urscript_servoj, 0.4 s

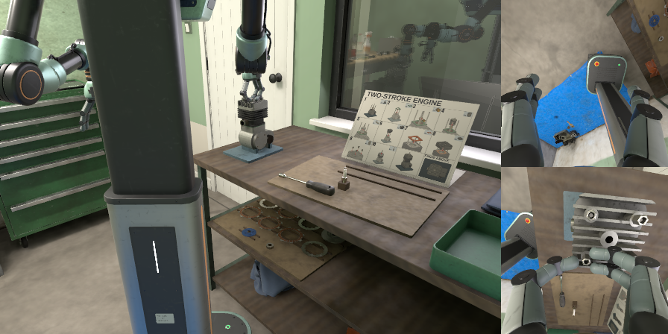R joints 29 -3 73 -3 -101 38, 594 -223 240, 0 0 -100, 80 -61 0, 14, tips 0 -16 129, 12 15 131, -12 15 131. L joints -30 12 134 11 -103 99, 277 253 239, 0 0 -100, 0 -100 0, 126, tips 0 75 145, 12 -74 147, -12 -74 147. Torso joints 943. Base. Camera -784 -250 540, 92 3 -40, 2 -100 -2
servoj([0.5075, -0.0516, 1.2729, -0.0495, -1.7547, 0.6656]) # right
rq_move(227) # right
set_thumb([0.000, -0.016, 0.129]) # right
set_index([0.012, 0.015, 0.131]) # right
set_middle([-0.012, 0.015, 0.131]) # right
servoj([-0.5183, 0.2139, 2.3458, 0.1996, -1.7927, 1.7249]) # left
rq_move(0) # left
set_thumb([0.000, 0.075, 0.145]) # left
set_index([0.012, -0.074, 0.147]) # left
set_middle([-0.012, -0.074, 0.147]) # left
set_torso([0.943])
set_base([0.000, 0.000, 0.0000])

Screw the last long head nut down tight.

servoj([0.5146, -0.0430, 1.2630, -0.0437, -1.7462, -0.2890]) # right
rq_move(228) # right
set_index([0.012, 0.014, 0.130]) # right
servoj([-0.5189, 0.2139, 2.3468, 0.2000, -1.7927, 1.7246]) # left
